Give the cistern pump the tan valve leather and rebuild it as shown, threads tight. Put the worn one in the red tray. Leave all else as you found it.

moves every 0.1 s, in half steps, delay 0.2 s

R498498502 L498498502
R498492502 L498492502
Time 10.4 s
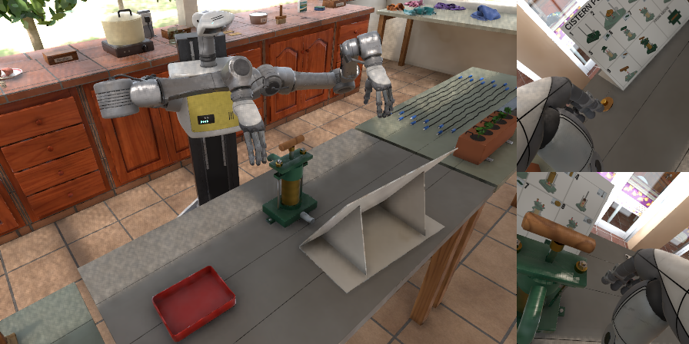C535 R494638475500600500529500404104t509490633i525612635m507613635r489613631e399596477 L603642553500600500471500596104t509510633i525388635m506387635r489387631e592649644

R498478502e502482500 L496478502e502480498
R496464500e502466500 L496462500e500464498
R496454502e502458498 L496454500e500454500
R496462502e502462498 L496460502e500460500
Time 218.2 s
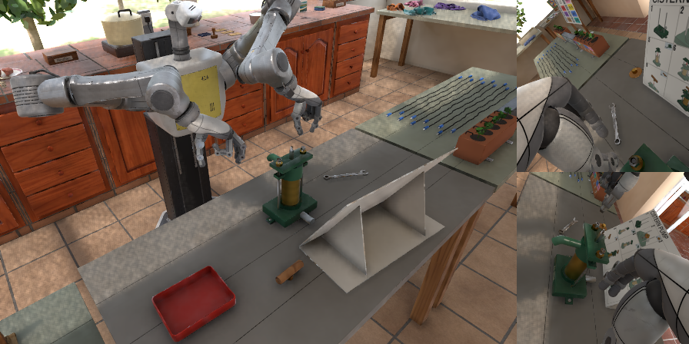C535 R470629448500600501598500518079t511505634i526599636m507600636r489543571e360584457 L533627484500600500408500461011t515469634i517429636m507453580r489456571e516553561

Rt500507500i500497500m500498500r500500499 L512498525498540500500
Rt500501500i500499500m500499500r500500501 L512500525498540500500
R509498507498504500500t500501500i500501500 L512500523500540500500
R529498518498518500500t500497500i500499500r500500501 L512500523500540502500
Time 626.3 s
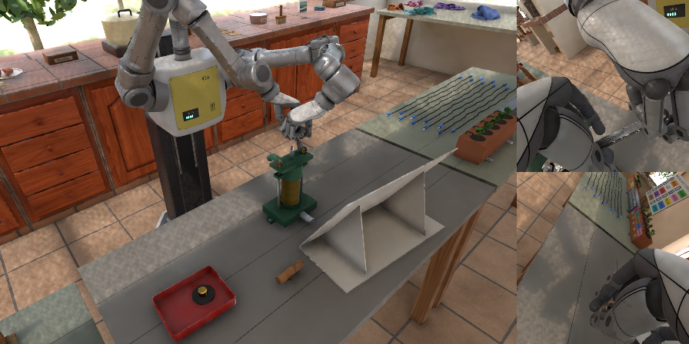C535 R522645517507599485591500542000t518545633i526561636m507561635r489544571e432535520 L526643499492598518598504521009t517467622i518431624m506453580r489457571e558596578

Rt499497501
hold
hold
hold
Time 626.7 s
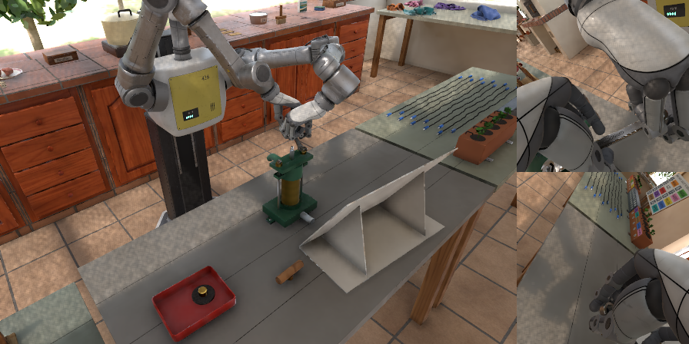C535 R522645517507599484591500542004t517541634i526561636m507561635r489544571e432534520 L526643499492598518598504521009t517467622i518431624m506453580r489457571e558596578

R496498500 L496498500
R494498498 L494496500
hold
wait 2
Lt500498500i500502500
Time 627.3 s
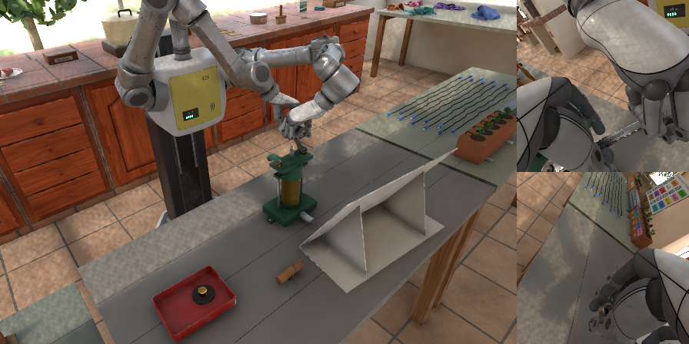C535 R521645517507599484591500542005t517540634i526561636m507561635r489544571e432534520 L526642499492598518598504521009t517467622i518431624m506453580r489457571e558596578

Lt501495500i501505500
hold
Lt501495500i501506500
Lt501495500i500505500
Lt501495500i500505500
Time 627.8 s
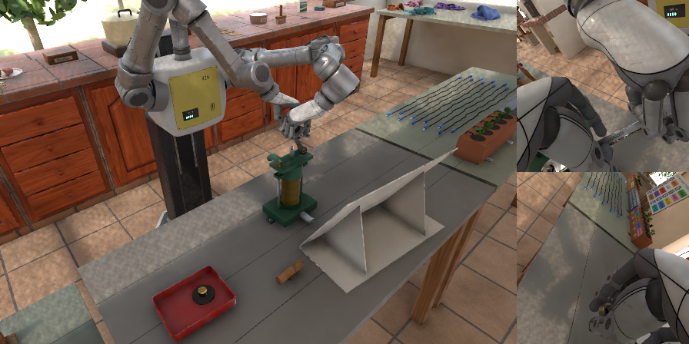C535 R521645517507599484591500542005t517540634i526561636m507561635r489544571e432534520 L526642499492598518598504521003t517463622i519435624m506453580r489457571e558596578

Lt500499500i500502499
Lt500497498i501505497m500500499r500500499
Lt500496498m500500497r500500497
Lt501494498i501506498m500500496
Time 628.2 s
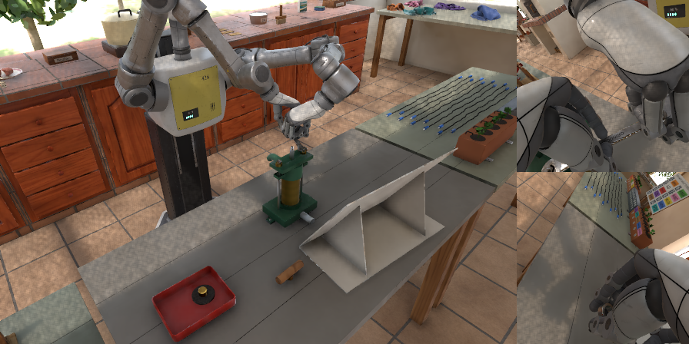C535 R521645517507599484591500542006t517540635i526561636m507561635r489544571e432534520 L526642499492598518598504521000t518461623i519438624m506453580r489457571e558596578

Lt501493498i501506498r500500497
Lt501492497i501507497m500500497r500500497
Lt501492497m500500497r500500497
Rt500499500i499501500m500501500 L498500500498500502500
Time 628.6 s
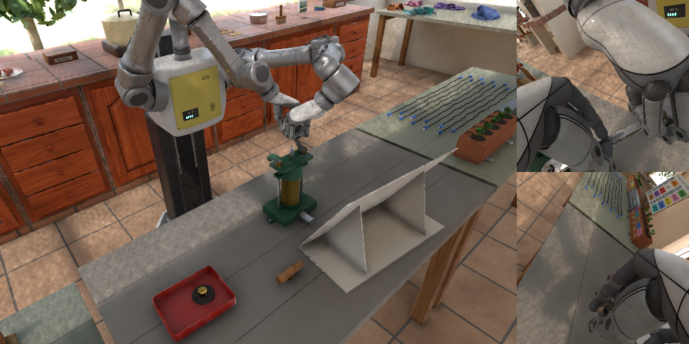C535 R521645517507599484591500542006t517540635i526561636m507562636r489544571e432534520 L526642499492598518598504521000t518461623i519438624m506453576r489457568e558596577

Rt499495500i499504500m500505500 L500498500497500512500t500494498i500505498m500500497r500499497
Rt499492499i500506499m500507499 L502498500496500522500t500495498m500500497
Rt499495500i500505500 L500496502495500518500m500499497
Rm500502500 L498494502t500494498i501506497r500499498
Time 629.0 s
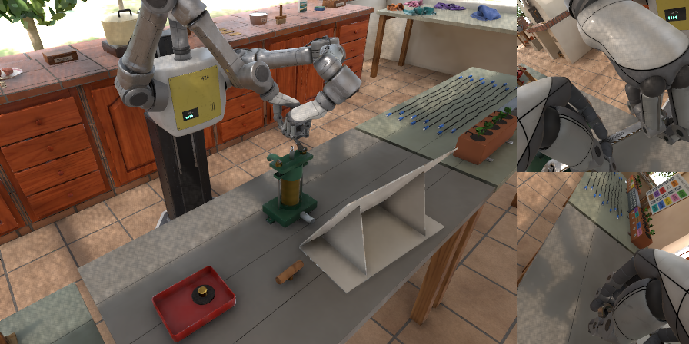C535 R521645517507599484591500542011t516537635i525564636m507564635r489544571e432534520 L526642499486598517597510521000t518461622i519438624m507453572r489456564e558597578

R492498503 L492492503500498500500t500496499i501504498r500499499
R488498505 L490494505500496500500t500497499m500500501r500499500
R493498509 L493496509500500500500t500497499m500500502r500500502
R499498512500502500500 L499496510500504500500t500497499
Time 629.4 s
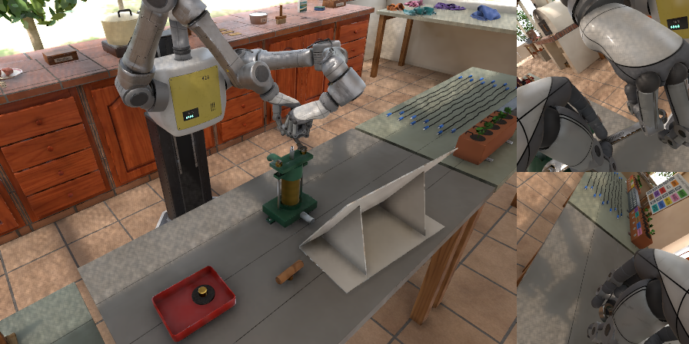C535 R521645517507599485591500542019t516533635i525568636m507568635r489544571e432534520 L526642499481597515596516521000t518460622i519438624m507452570r489455562e560600579

R497500510 L495498508t500497499m500500502
R488500507500500500500 L491498509500498500500
R487498507 L489496509t500496499
R491498509 L491496511t500495498i501505497m500500499
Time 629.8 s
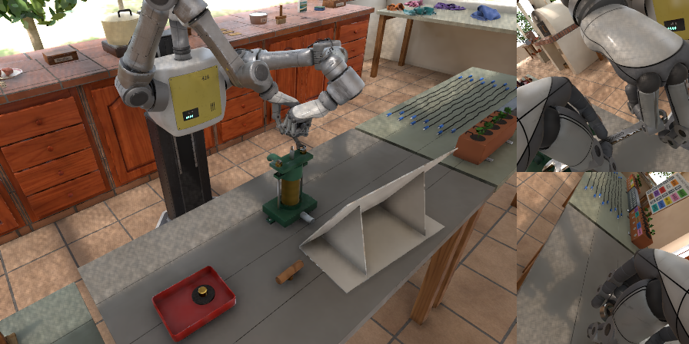C535 R521645519507599484591500542019t516533635i525568636m507568635r489544571e432533523 L525642501481597515597516520000t518460623i519438624m507452572r489455564e560600580

R495500508 Lt500494498i501506497r500500499
Lt500494498i501507497m500499497r500499498
Lt500493497
Lt500493497i501508496m500499497r500499498
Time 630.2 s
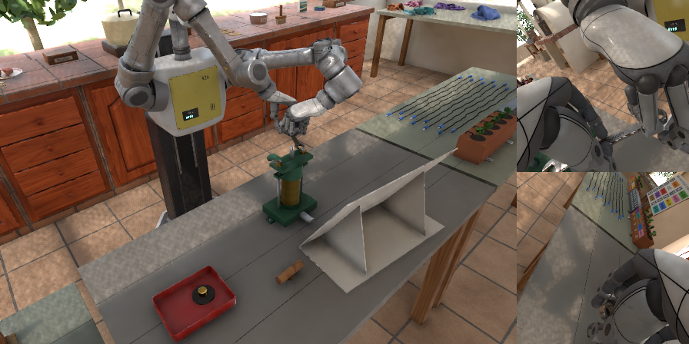C535 R519645521507599484591500542019t516533635i525568636m507568635r489544571e432533526 L524641502481597515596516521000t518460622i519438624m507452572r489455563e561600582

R496498502 Lt500493497
R497498510 L493496509t500493498r500500498
R498498520 L489496515502502498500t500493498
R496498522 L487496517t500493498e500492506
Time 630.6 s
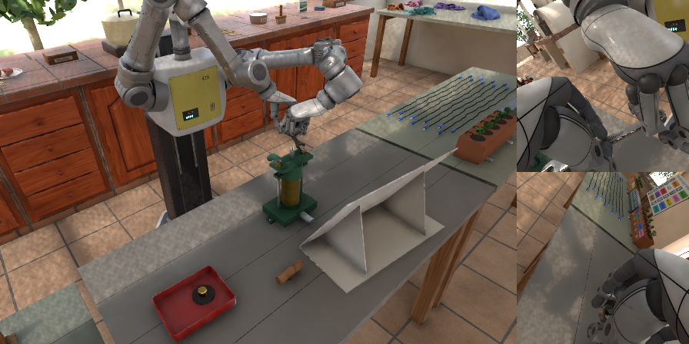C535 R519645521507599484591500542019t516533635i525568636m507568635r489544571e432533526 L524641502480597515596516521000t518460622i519438624m507451568r489454561e561600582

R491498517 L489496513500500500500t500493497
R484498503500498500500 L486498505500494500500t500493497
R478500496500494500500 L486498497500488500500t500493497
R471500490500492500500 L483498493500482500500t500493497
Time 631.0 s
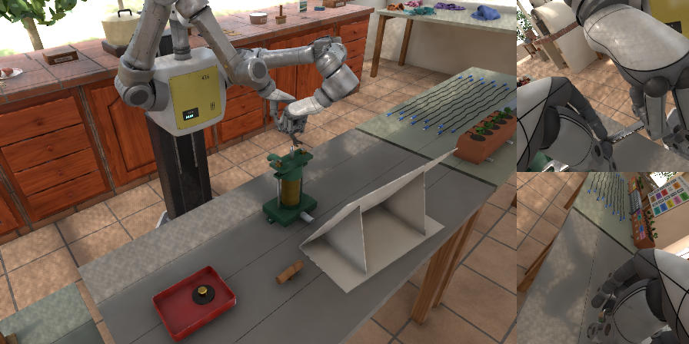C535 R519645524507599484591500542019t516533635i525568636m507568635r489544571e433532531 L522641505481597516596516521000t518460622i519438624m507451568r489454560e562598585

R467498488500492500500 L479498494500480500500t500493498
R463498489500492500500 L477496494500478500500t500493498
R461498485500490500500e472500448 L477496492498476500500t500493498
R461500483500490500500e467504434 L477498490498474500500t500493497e501486518
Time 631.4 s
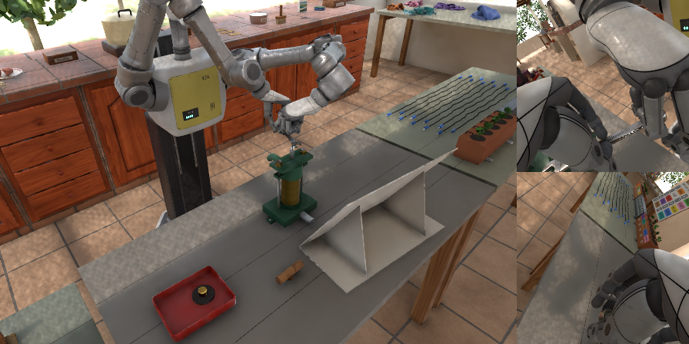C535 R513644522508598485588500547019t516533635i525568636m507568635r489544571e429531527 L519641504479597514593515533000t518460622i519438624m507451568r489454560e562597587

R460500477500490500500 L477498488500472500500t500493497
R460500475500488500500 L477496486500472500500t500493497
R460498473500488500500 L477498486498472500500t500493498
R460500473500486502500 L477498484498470500500t500493498
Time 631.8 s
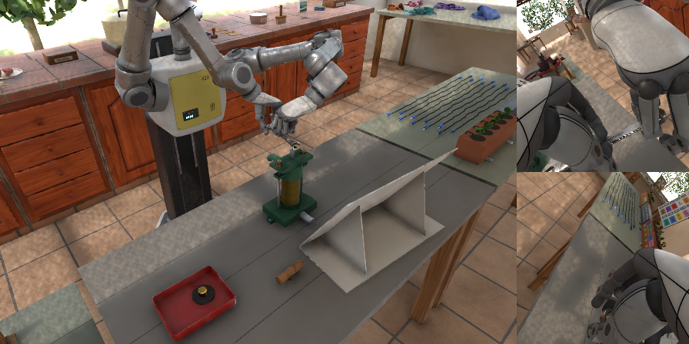C535 R506644518509598485585500553019t516533635i525568636m507568635r489544571e422530518 L515641501477597510585515550000t518460622i519438624m507451568r489454560e563594591

R462500471502482502500e422580315 L479498482498468500500t500493498
R463500465502476500500e411628284 L478498480500468500500t499493497
R463500461500472500500e419646310 L478498478500470500500t499493497
R467498456500472500500 L480498477498470500500t499493497
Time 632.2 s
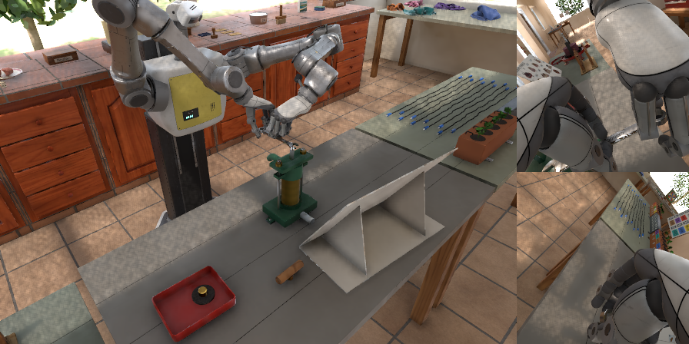C535 R499644513511598486578500563019t516533635i525568636m507568635r489544571e410537494 L511641498476597504572515567000t518460623i519438624m507451568r489454560e563590594

R471498462500470500500 L485498481498470500500t499493498e486462499
R475498468502470500500 L489496485498470500500t499493498
R477500468502472502500 L489496483498472498500t499493498
R481500465502474502500 L490498481500474498500t499493497
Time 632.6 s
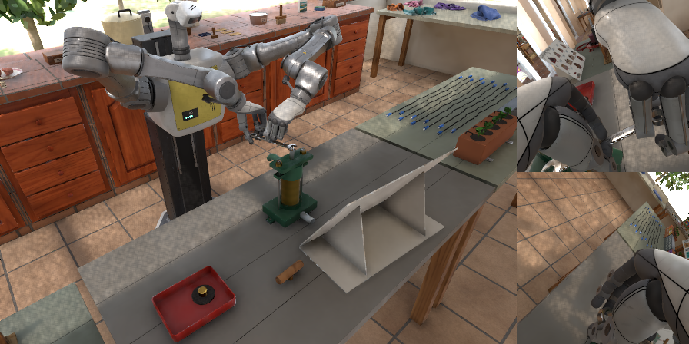C535 R492644504514598488563501577019t516533635i525568636m507568635r489544571e394561465 L507641492475597499556515581000t518460622i519438624m507451568r489454560e560583595

R485498465500474502500 L492498481500476500500t499493497
R488498469500476502500 L495498482500476500500t499493497
R492498473500478502500 L495500486498478498500t499493498e463446483
R494498476500480500500 L495498486498482498500t499493498e458444481
